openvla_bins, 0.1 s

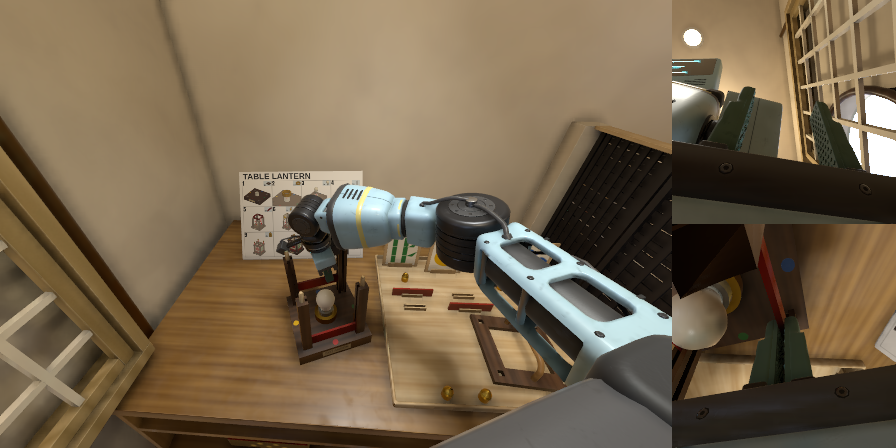R -20 139 673, 19 76 63, -32 -56 77, 4. L -283 374 169, -19 -97 -13, -96 21 -17, 52. Base. Camera 1454, 0 -82 -57

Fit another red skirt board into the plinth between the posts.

128 134 132 128 128 128 0 128 128 128 128 128 128 120 128 128 128
